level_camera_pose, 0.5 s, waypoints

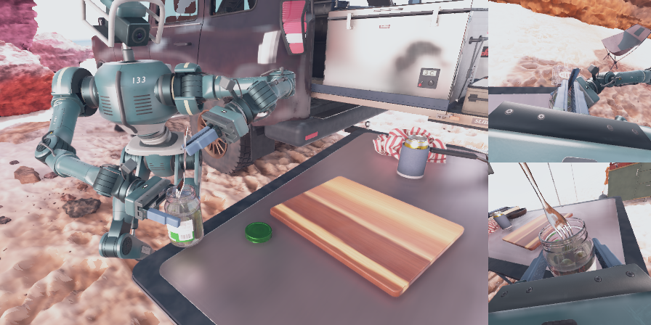R -148 367 557, 92 21 -32, -33 1 -94, 80. L -124 225 580, -77 38 -52, -56 0 83, 8. Camera 464, -2 41 91, 100 4 0
R463592389592521468467501406080 L469556395423538448444500583008

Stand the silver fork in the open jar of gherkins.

R463591389592521468467501406070 L469565395424539448444500583000
